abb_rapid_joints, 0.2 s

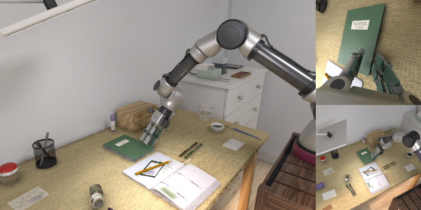R joints -13 52 86 54 31 -24, 921 131 37, 26 48 -84, -6 -86 -51, 32. Camera 249 882 563, 60 -73 -33, -77 -64 1
MoveAbsJ [-12.7,51.6,85.7,54.1,30.6,-24.4], vmax, fine, tool0;
g_MoveTo 32.4;

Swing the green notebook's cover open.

MoveAbsJ [-13.3,51.6,85.5,54.0,30.4,-23.7], vmax, fine, tool0;
